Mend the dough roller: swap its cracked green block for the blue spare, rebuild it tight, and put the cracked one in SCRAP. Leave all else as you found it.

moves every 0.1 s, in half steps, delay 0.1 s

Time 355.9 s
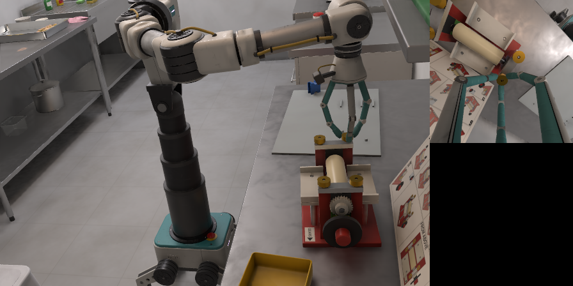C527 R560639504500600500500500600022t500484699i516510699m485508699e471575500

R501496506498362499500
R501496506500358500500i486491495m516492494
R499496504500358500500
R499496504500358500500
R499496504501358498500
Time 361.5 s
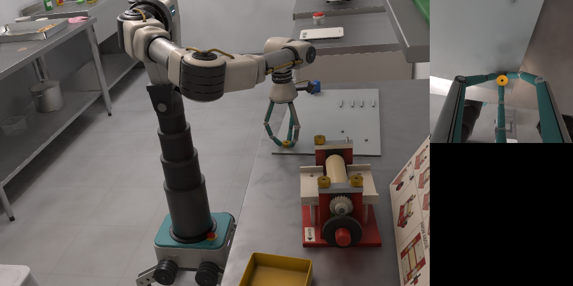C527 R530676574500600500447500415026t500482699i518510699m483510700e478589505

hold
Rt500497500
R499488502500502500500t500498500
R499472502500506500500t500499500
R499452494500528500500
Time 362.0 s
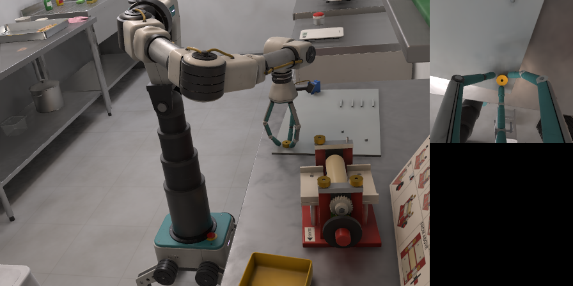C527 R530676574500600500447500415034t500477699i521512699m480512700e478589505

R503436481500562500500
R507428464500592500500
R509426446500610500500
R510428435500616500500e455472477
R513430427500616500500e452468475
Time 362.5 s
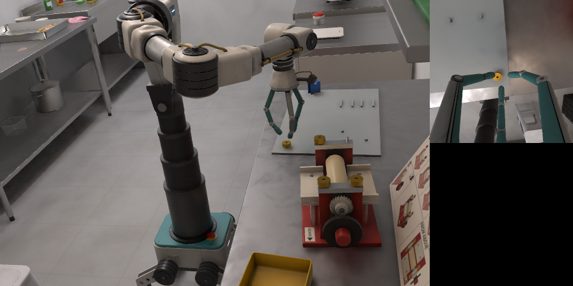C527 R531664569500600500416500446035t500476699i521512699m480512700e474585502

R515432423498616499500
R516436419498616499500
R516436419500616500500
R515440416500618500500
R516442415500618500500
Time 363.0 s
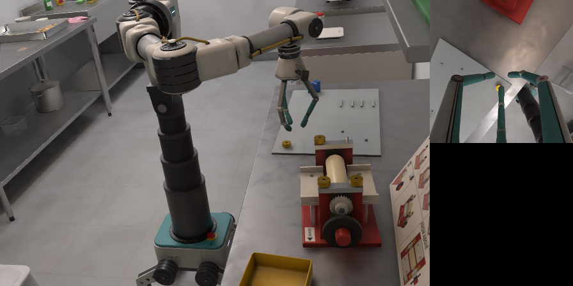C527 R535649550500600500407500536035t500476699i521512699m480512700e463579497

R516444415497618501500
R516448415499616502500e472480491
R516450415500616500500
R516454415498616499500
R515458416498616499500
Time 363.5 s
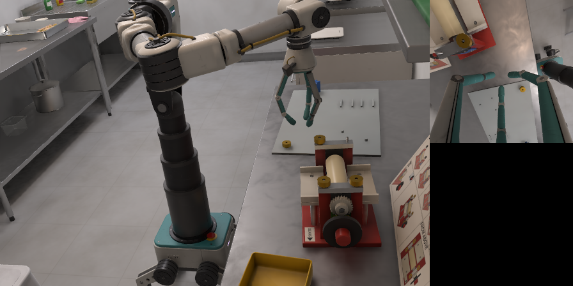C527 R538639534500600501458499591035t500476699i521512699m480512700e459576496

R516462419497616501500
R516466422500618500500
R513476427500618500500
R512484431498618499500
R509498443497610501500e497496498
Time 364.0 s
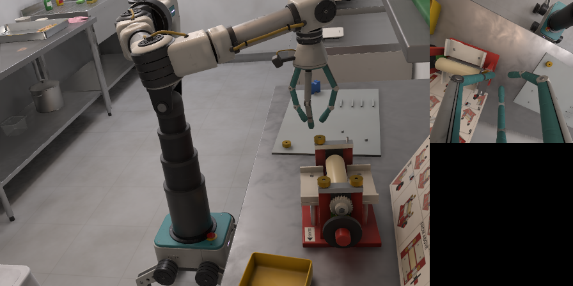C527 R542632516500600501541499591035t500476699i521512699m480512700e457574495

R508510460497598501500e498498499
R504516476498572499500
R501512491498542499500
hold
hold
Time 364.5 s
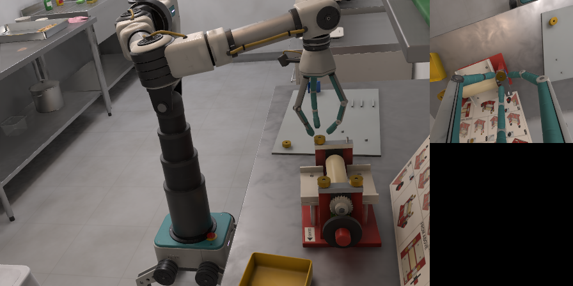C527 R544634507500600500587500549035t500476699i521512699m480512700e456574495

hold
R498498503500500500500
hold
R498508503
R496520502500498500500
R496528502
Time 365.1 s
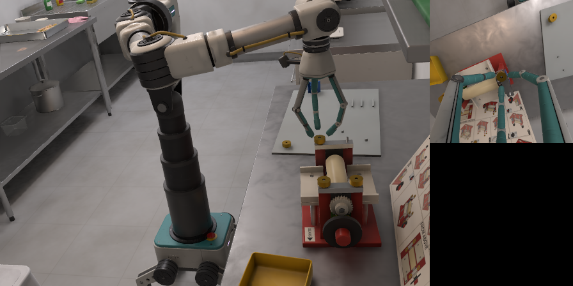C527 R544635507500600500588500547035t500476699i521512699m480512700e456574495

R499526502t500503500i498498500m503498500
R499518502t500505500i496497500m505497500
Rt500505500
R498500503t500505500i496498500m505497500
Rt500505500i499500500m505497500
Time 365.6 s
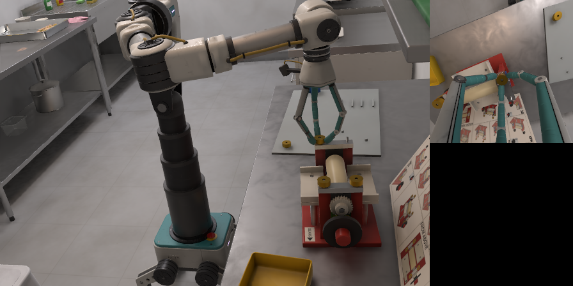C527 R543639507500600500588500548024t500483700i517510700m484509700e456576495

Rt500501499i498499499m502499499
Rt500506498i491495497m510494496
Rt500512496i483490494m517490493
Rt500514495i482490493m519489492
R498496503500474500500i482490493m519489492
R501496503500430500500
R501496503500388500500m520489492
R501496503500366500500
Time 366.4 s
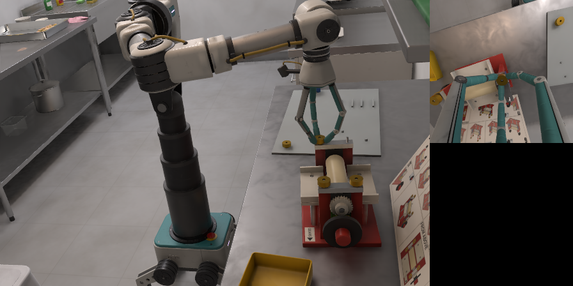C527 R543640507500600500580500560021t500484699i516509699m485508699e456576495

R501496503500358500500
R501496503500356500500e500498500
R501496503500356500500
R501496503500356500500
R499496504500356500500
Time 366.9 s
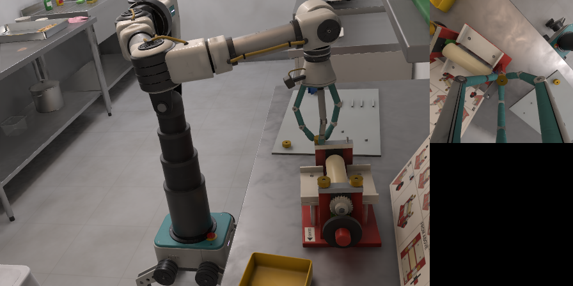C527 R544640507500600500493500600021t500484699i516509699m485508699e456576495

R499496504500356500500
R499496504500356500500
R499496504500356500500e498494499
R499496504500354500500
R499494504500354500500
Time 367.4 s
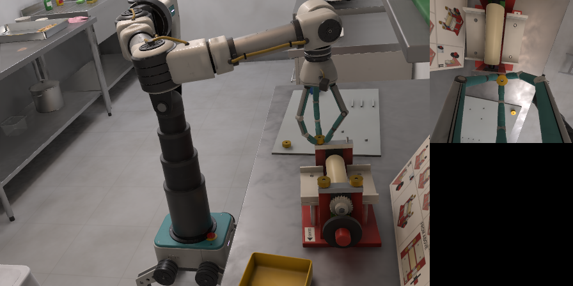C527 R544640507500600500411500545021t500484698i516509699m485508699e457576495

R499494504500356500500
R498496503500356500500
R497496505501356498500
R497496505501356498500t500514495i480489492m523488490
R498496503501356498500
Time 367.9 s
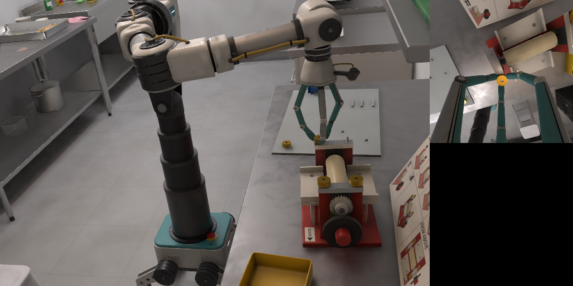C527 R544639507499600500417500445021t500484698i515509699m485508699e457576495

R498496503500354500500m522489491e498494499
R498494503500354500500
R496494502500354500500
R496496502500356500500
R496496502500356500500
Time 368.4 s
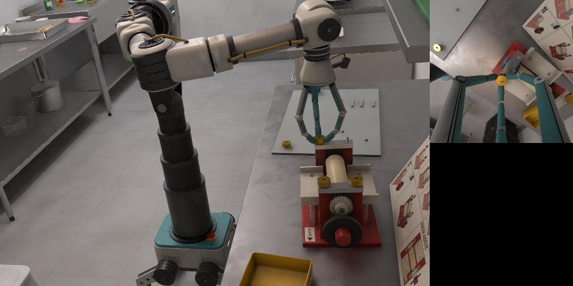C527 R544639508500600500506500400021t500484698i515509699m485508699e456575495

R497494501500356500500m524489490
R497494501500356500500
R499494502500380500500t500507498i490494497m512494496
R499496502500422500500t500501500i499500500m499500500
R499496504500486500500t500499500i500501500
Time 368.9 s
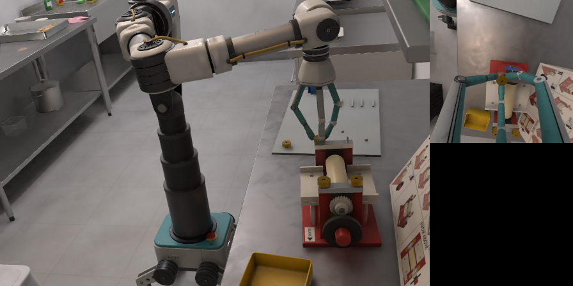C527 R543639507500600500588500452021t500484698i516509699m485508699e456576495

R499496504500554500500t500499500i501501500m499501500e500496500
R499496504500606500500t500499500i502501500m499502500
R499496504500634500500t500498500i502502500m498501500
R499498504500642500500t500497500i502502500m497501500
R499498504500644500500i501501500
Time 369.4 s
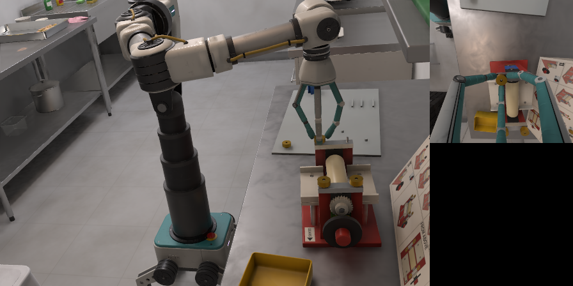C527 R544639507500600500567500426028t500481699i518511699m482510700e456576495

R499498504500644500500t500498500i501500500m498501500e498496499
R499498504500644500500t500498500i501500500m499501500
R499496502498644499500
R499496502498644499500
R499496502498644499500i501500500
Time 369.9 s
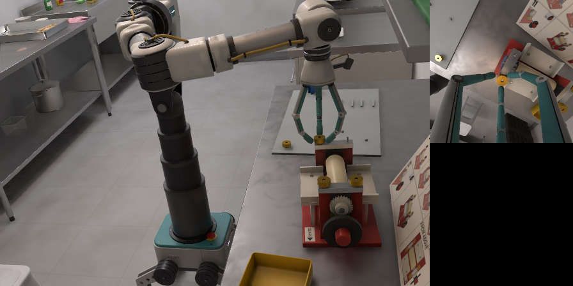C527 R544639508500600500460500408034t500477699i520512699m479512700e456575495

R499498502500644500500
R499498502500644500500t500499501
R499498502500644500500
R499496502500644500500e500498500
R499496502500646500500
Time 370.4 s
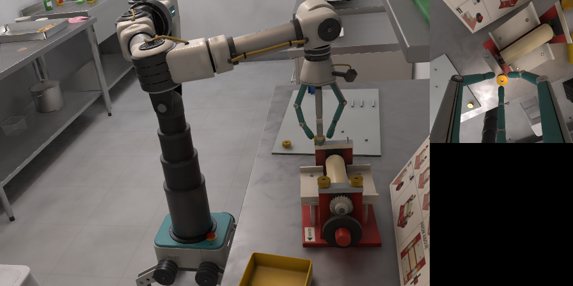C527 R544639507500600500401500488035t500476700i521512699m479512700e456576495

R499496502500646500500
R499498502500644500500
R497498501498644499500
R497498501499644502500e498496499
R496496502499644502500
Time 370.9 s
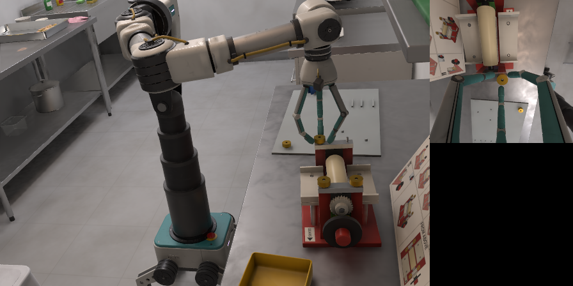C527 R544639507500600500432500573035t500476700i521512699m479512700e456576495

R498496503500644500500
R498496503498644499500
R496496502498644499500
R495496504500644500500
R497498505500646500500
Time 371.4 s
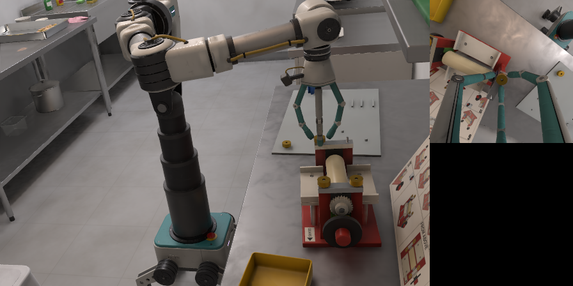C527 R544639507500600500529500596035t500476700i521512699m479512700e456576495

R497498505500622500500t500506500i496498500m505497500
R498498503500578500500e498494499
R498496503500538500500t500506500i496498500m505497500
Rt500502500i496498500m505497500
Ri496498500m501500499
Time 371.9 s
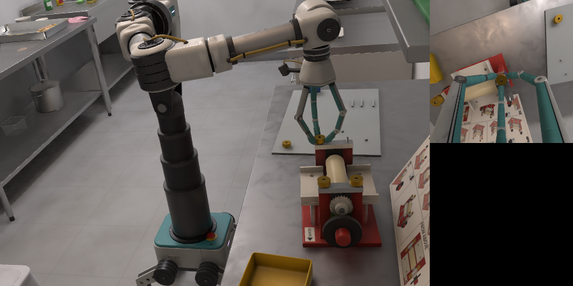C527 R544639507500600500587500549025t500481700i517510700m484509700e456575495

Rt500503499i499499500m503499499
Rt500509497i492495497m511494496
Rt500514495i485492494m517490494
R498498503500492500500i485492494
R499496504500454500500
R501496503500408500500
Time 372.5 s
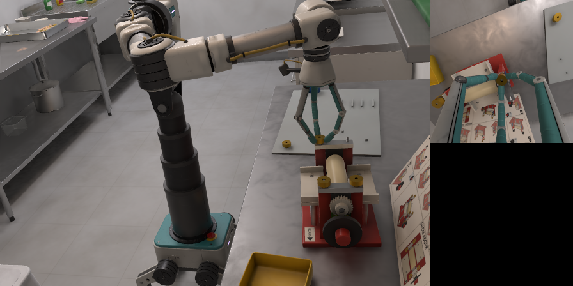C527 R543639507500600500584500554022t500483699i515509699m485508700e456575495

R501496503500374500500i486491495m517492494
R501496503500360500500
R501496503500358500500
R501496503500356500500i487489494m517494494
R501496503500356500500
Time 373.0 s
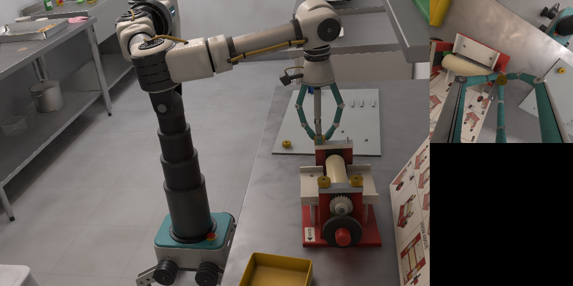C527 R544639507500600500504500600021t500484699i515510699m485507700e456576495

R499496504500356500500e500498500
R499496504500356500500
R499496504500356500500
R499496504500356500500
R499496504500356500500
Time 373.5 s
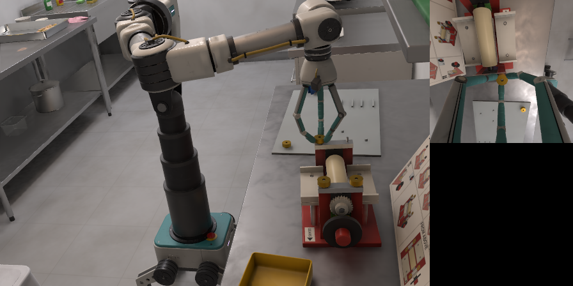C527 R544639507500600500422500562021t500484699i516509699m486508700e457576495

R499496504500354500500
R499496504500354500500t500510497i484489494e498494499
R499496504500354500500
R499496504500356500500
R498496503501356498500t500512497i483487493m519492493
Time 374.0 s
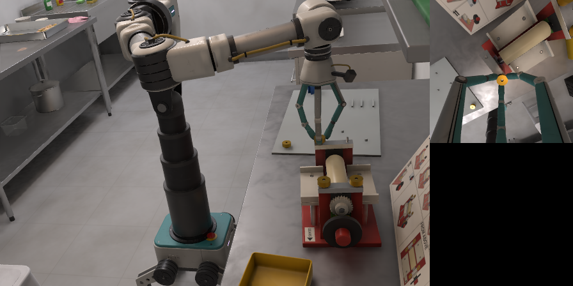C527 R544639507499600500407499463021t500484699i515510699m485508700e457575495

R498496503501356498500t500513496i481485492m522491492
R498496503500356500500t500515495i479484490m524489490
R498496503500356500500
R498496503500356500500
R498494503500354500500m524491491e498496499
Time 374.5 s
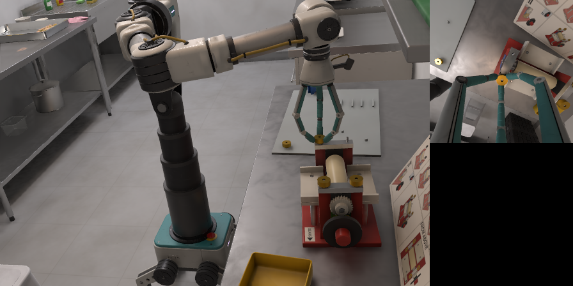C527 R544639508500600500485500401021t500485699i515510699m485508700e456576495

R498494503500354500500
R498494503500354500500
R499496502502356501500
R501496503502362501500t500511497i485488494m519493494
R499496504500400500500t500504499i495496498m506498498
